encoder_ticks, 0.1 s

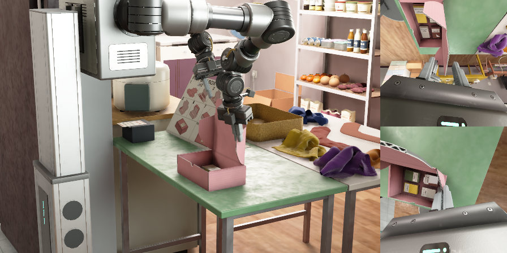R joints 88 14 -126 109 -47 -29 -26, 480 -91 180, 28 15 -95, 42 -91 -2, 2. L joints 89 37 -105 105 -44 5 56, 515 111 297, 4 -54 -84, 97 -17 15, 44. Torso joints 890. Base. Camera -597 -1702 707, 47 85 -24, 88 -48 0
3051,2205,620,3287,1515,1715,1747,2,3058,2464,856,3248,1544,2107,2687,44,890,0,0,2048

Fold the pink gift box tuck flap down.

3051,2204,620,3287,1514,1716,1747,0,3038,2453,881,3205,1536,2151,2793,44,890,0,0,2048
